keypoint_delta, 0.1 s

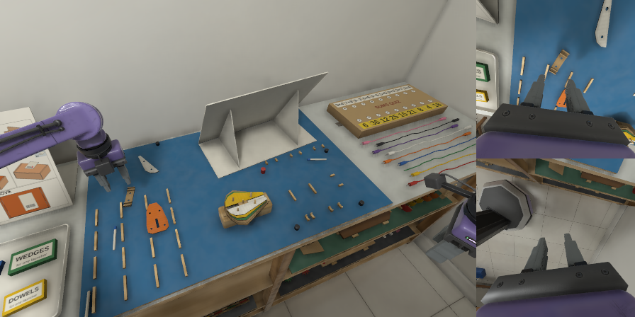R 419 477 203, 0 100 0, 71 0 70, 35. L -336 514 403, 0 100 -1, 88 0 48, 42. Base. Camera 623, 0 72 69, 100 0 0

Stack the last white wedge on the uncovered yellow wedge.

R500500500500500500500500500 L520517562496499518504501490 B500500500
